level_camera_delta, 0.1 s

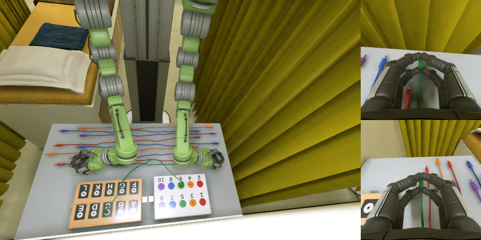R -322 783 221, -86 50 -8, -9 0 100, 0, tips 18 -3 145, 18 6 146, -18 8 147, -18 -7 147. L 334 812 287, 85 50 14, 16 0 -99, 0, tips 18 6 146, 18 -5 146, -18 -8 147, -18 8 147. Base. Camera 851, 14 84 53, 99 -16 0

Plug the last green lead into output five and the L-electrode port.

R500500501t500535472i500452455m500450453r500550453 L495483500500500500500t500489495i500517492m500518491r500481491 B500500500
